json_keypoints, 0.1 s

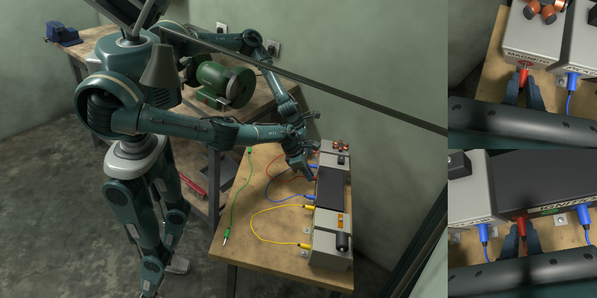R 613 87 45, 57 1 -82, 1 -100 -1, 14. L 606 248 44, 56 -1 -83, -1 -100 1, 13. Base. Camera 509 -883 897, -18 76 -62, 97 25 3
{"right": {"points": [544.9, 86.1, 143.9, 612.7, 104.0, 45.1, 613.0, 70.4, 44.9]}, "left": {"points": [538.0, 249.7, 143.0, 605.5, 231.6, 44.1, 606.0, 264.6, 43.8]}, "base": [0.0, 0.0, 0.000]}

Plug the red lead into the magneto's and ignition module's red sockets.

{"right": {"points": [564.5, 81.2, 142.4, 635.7, 89.7, 45.7, 635.6, 69.7, 45.9]}, "left": {"points": [565.1, 250.6, 143.6, 637.1, 239.8, 47.7, 637.2, 259.9, 47.6]}}
